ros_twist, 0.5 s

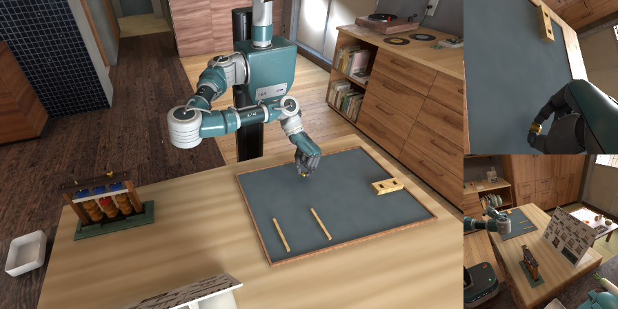R 445 -12 835, 25 -27 -93, 75 66 1, 4, tips 16 33 125, 16 59 126, 6 44 67, -10 41 60, -22 41 54. Base. Camera 977 -401 1444, -74 20 -64, 31 95 -6

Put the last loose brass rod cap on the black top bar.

twist: {linear: {x: -0.003, y: 0.003, z: -0.002}, angular: {x: -0.48, y: -0.42, z: 0.00}}
gripper: {position: 0.000}
thumb: {thumb_x: 0.002, thumb_y: -0.002, thumb_z: 0.000}
index: {index_x: 0.000, index_y: -0.002, index_z: 0.000}
middle: {middle_x: 0.000, middle_y: 0.000, middle_z: 0.000}
ring: {ring_x: 0.000, ring_y: 0.000, ring_z: 0.000}
little: {little_x: 0.000, little_y: 0.000, little_z: 0.000}
cmd_vel: {linear: {x: 0.000, y: 0.000}, angular: {z: 0.000}}
